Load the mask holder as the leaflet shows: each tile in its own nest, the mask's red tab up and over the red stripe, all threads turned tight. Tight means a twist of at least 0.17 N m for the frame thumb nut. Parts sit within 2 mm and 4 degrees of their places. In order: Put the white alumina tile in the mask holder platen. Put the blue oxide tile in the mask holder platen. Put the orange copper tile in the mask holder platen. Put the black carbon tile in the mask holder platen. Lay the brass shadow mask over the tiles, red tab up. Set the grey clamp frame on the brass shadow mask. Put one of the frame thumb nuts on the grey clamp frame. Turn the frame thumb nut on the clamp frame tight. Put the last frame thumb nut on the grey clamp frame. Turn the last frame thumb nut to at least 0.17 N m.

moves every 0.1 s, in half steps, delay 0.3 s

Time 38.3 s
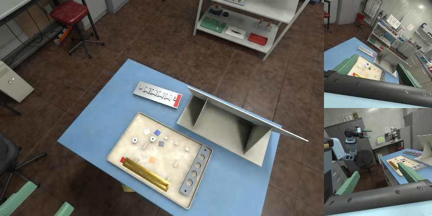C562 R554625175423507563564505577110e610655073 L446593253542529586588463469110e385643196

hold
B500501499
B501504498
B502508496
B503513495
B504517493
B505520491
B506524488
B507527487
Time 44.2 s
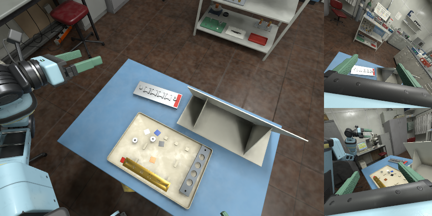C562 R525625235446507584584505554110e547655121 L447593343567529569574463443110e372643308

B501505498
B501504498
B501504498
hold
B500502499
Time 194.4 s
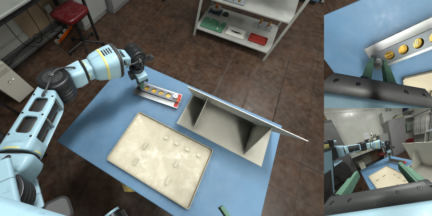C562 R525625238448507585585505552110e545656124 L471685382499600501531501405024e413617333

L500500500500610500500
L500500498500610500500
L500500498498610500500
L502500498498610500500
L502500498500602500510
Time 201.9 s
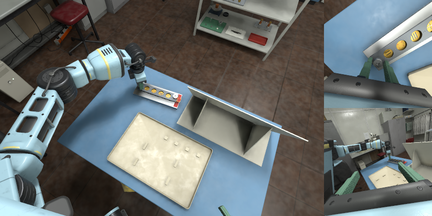C562 R525625238448507585585505552110e545656123 L472685381498600500552501414033e413618333

L500500500500396500500e500494500
L500500500500396500500
L500500500500398500500
L500500500500398500500
L500500500500396500500
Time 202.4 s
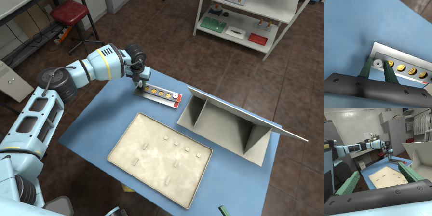C562 R525625238448507585585505552110e545656124 L472685382498600501600502494033e413617333

L500500500500404500500
L500500500500442500500
L500500500500478500500
hold
hold
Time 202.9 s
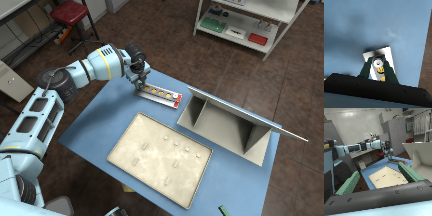C562 R525625238448507585585505552110e545656124 L471685381498600500572501570033e413618333

L500500500500502500467
hold
hold
hold
L500500500500506500500
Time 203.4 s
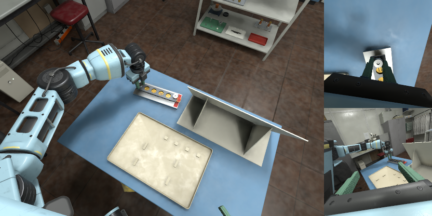C562 R525625238448507585585505552110e545656123 L472685382498600500570501571024e413618333

L500500500500542500500
L500500500500580500500
L500500500500598500500
L500500500500600500500
L500500500500600500500
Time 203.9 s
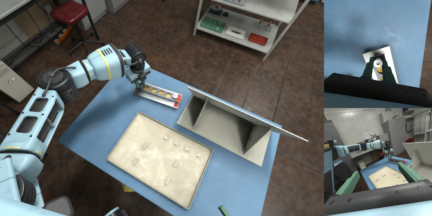C562 R525625238448507585585505552110e545656123 L472685382498600500589501546024e413618333

L500500500500600500500e498492500
L500500500500600500500
L500500500500600500500
L500500500500602500500
L500500500500600500500
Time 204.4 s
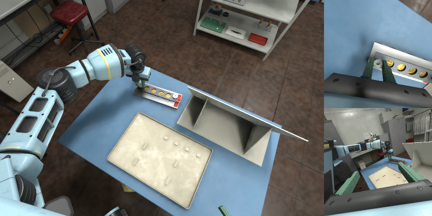C562 R525625238448507585585505552110e545656124 L471685382498600501590502456024e413617333

L500500500500600500500
L500500500500600500500
L500500500500602500500
L500500500500600500500
L502500500500600502500
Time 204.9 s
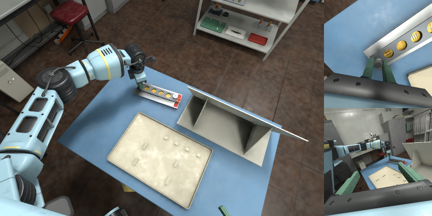C562 R525625238448507585585505552110e545656123 L471685382499600501516501401024e413618333

L502500500500598502500e504492500
L500500500500586500500
L500500498500572500500
L500498498500568500500
L500498498498564500500
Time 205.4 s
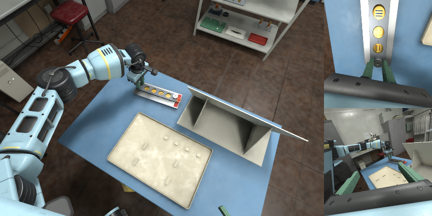C562 R525625238448507585585505552110e545656124 L471685382498600501433500426024e413617333

L500500500500500500500
hold
hold
hold
hold
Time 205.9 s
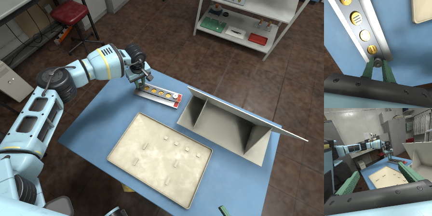C562 R525625238448507585585505552110e545656124 L471685382498600501416499445024e413617333

L500500500500500500500
L500500500500506500500
L500500500500514500500
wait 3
L500500500500502500513
hold
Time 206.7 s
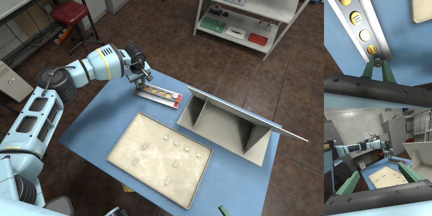C562 R525625238448507585585505552110e545656124 L471685382498600501414499450024e413617333

hold
hold
L500496500
L500488500
L498474498502500500500
L496460494504500498500
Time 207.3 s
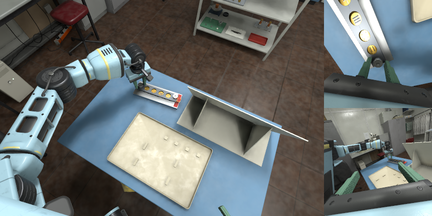C562 R525625238448507585585505552110e545656124 L471685382498600501413499450037e413617333

L491444484508500494500
L485434471516500491500
L477428461522500489500
L474426453526500487500
L474426453529500485500
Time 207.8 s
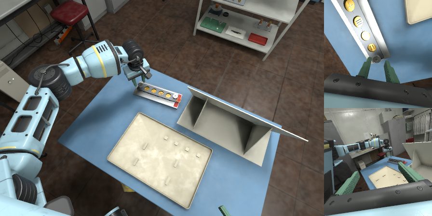C562 R525625238447507585585505552110e545656124 L470675379501600507413504451037e402612333

L475432455527500485500
L479446461520500489500
L487462474514500492500
L494480486
L498492496502500498500
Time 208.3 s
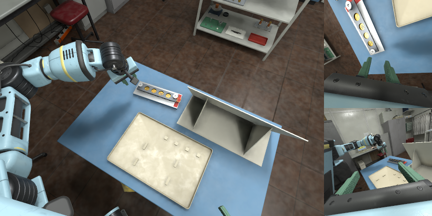C562 R525625238447507585585505552110e545656124 L463656367514594531415528455037e380607327

hold
hold
L500502500
hold
hold
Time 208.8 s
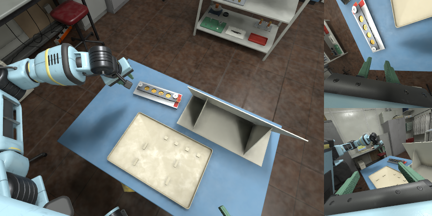C562 R525625238448507585585505552110e545656124 L462652364517592536416533456037e377607326

hold
hold
hold
hold
hold
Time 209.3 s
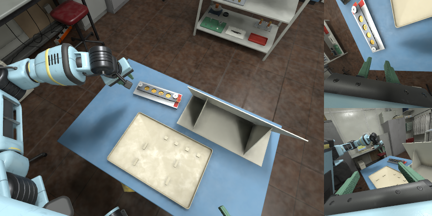C562 R525625238448507585585505552110e545656124 L462652364517592536416533456037e377607326

hold
hold
hold
hold
hold
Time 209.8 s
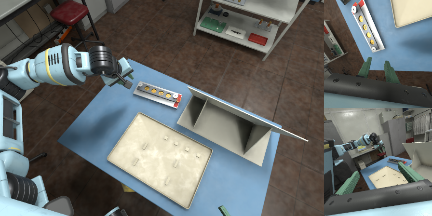C562 R525625238448507585585505552110e545656124 L462652364517592536416533456037e377607326

done
